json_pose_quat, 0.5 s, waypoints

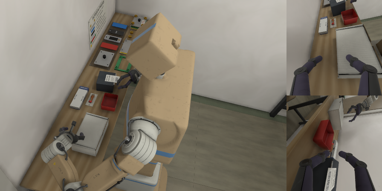R 248 -350 87, 60 75 -29, 26 16 95, 23, tips 0 -20 146, 0 20 146. L 377 68 121, 12 -70 -70, -98 1 -18, 64, tips 0 40 146, 0 -40 147. Base. Camera 18 675 1242, 4 -65 -76, -97 -21 13
{"right": {"position": [0.248, -0.350, 0.087], "rotation": [0.167, 0.305, 0.742, 0.573], "gripper": 0.023, "thumb": [0.000, -0.020, 0.146], "index": [0.000, 0.020, 0.146]}, "left": {"position": [0.377, 0.068, 0.121], "rotation": [0.209, 0.626, -0.678, 0.324], "gripper": 0.064, "thumb": [0.000, 0.040, 0.146], "index": [0.000, -0.040, 0.147]}, "base": [0.000, 0.000, 0.000]}

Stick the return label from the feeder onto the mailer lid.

{"right": {"position": [0.226, -0.419, 0.077], "rotation": [0.203, 0.364, 0.689, 0.593]}, "left": {"position": [0.376, 0.068, 0.121]}}
